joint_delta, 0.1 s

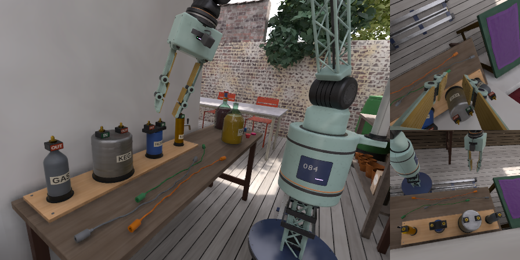R joints 31 25 112 -19 28 -69, 657 -433 1110, 16 -27 -95, 78 -55 29, 45. Torso joints 145. Base. Camera 1117 -69 1208, -83 -48 -27, -52 85 7

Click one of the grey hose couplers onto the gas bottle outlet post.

R501526505437428432500 B500500500
